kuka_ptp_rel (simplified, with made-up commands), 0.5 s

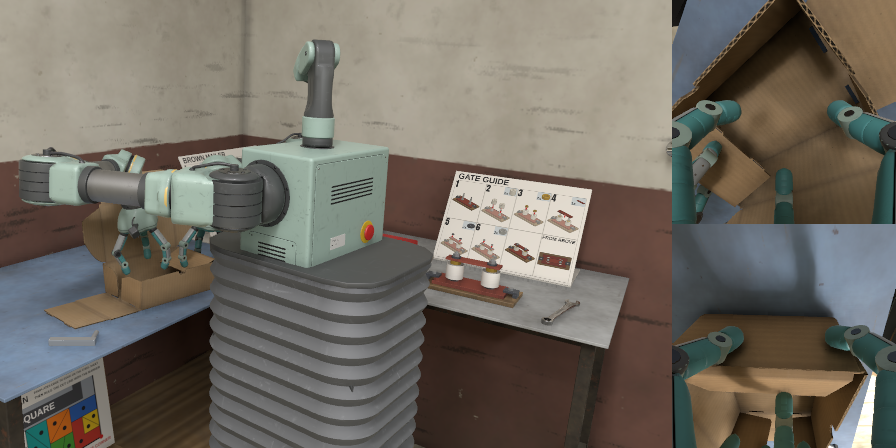R joints 89 33 -98 116 -121 84 93, 446 -80 61, 6 19 -98, -83 55 5, 80, tips 0 -48 146, 42 24 146, -42 24 146. L joints 91 29 -95 103 -112 90 124, 479 67 87, -3 -18 -98, 22 96 -18, 84, tips 0 50 147, 43 -25 147, -43 -25 147. Torso joints 338. Base. Camera -713 1006 590, 54 -80 -25, -82 -57 6

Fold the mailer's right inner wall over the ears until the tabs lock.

R: GRIP(78.0)
R: SET_thumb({thumb_x 0.0, thumb_y -0.6, thumb_z 1.1})
L: PTP_REL {A1 -1.45, A2 -6.62, A3 -4.45, A4 -3.66, A5 -5.41, A6 3.01, A7 8.65}
L: GRIP(84.2)
